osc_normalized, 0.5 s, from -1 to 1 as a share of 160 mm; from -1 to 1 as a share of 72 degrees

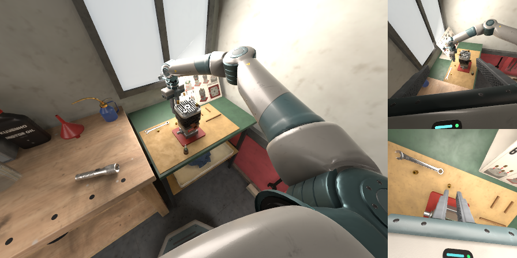R 763 -197 121, 0 0 -100, 37 -93 0, 21. L 488 204 650, 47 -71 -52, -84 -55 -1, 128. Base. Head -24 47. Camera 129 -32 643, 62 -28 -73, -41 -91 0

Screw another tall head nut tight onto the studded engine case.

[-0.018, 0.041, -0.308, -0.002, 0.000, 0.113, 0.67, 0.000, 0.000, 0.000, 0.000, 0.000, 0.000, -1.00, 0.000, 0.000, 0.000, 0.000, 0.000]
